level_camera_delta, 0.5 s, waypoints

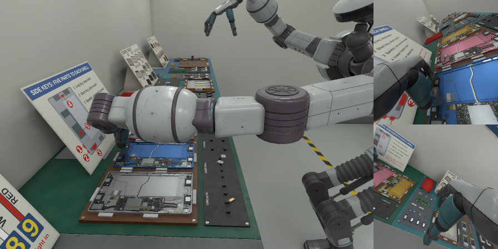R 181 84 1377, 0 100 0, -100 0 10, 119, tips 21 -14 152, 30 130 154, 6 130 155. L -228 435 766, 1 99 17, 27 16 -95, 9, tips 24 -37 133, 26 -80 135, 9 -54 93. Base. Camera 444, 0 41 91, 100 1 0

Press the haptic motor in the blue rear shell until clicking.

R499500500 L500512500499501499501t500500499m500500500 B500500500
